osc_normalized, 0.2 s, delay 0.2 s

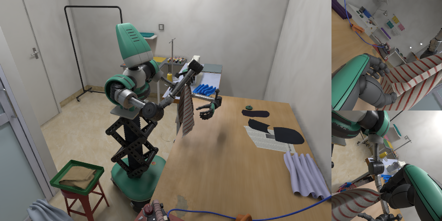R 431 -42 1229, 4 36 -93, -62 74 26, 0, tips 14 41 124, 21 48 125, 4 45 125, -13 47 121, -28 49 110. L 509 13 1012, -82 -57 -5, -57 82 1, 47, tips 14 -16 124, 21 -78 125, 4 -78 125, -12 -79 122, -27 -81 110. Base. Camera 703 -1200 1731, -30 81 -51, 94 34 -1

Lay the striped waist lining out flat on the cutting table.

[0.000, 0.000, 0.000, 0.000, 0.000, 0.000, 1.00, 0.000, 0.000, 0.000, 0.000, 0.000, 0.000, 0.000, 0.000, 0.000, 0.000, 0.000, 0.000, 0.000, 0.000, 0.000, -0.060, -0.034, -0.003, 0.000, 0.001, -0.048, 0.01, 0.000, 0.000, 0.000, 0.000, 0.000, 0.000, 0.000, 0.000, 0.000, 0.000, 0.000, 0.000, 0.000, 0.000, 0.000, 0.000, 0.000, 0.000]
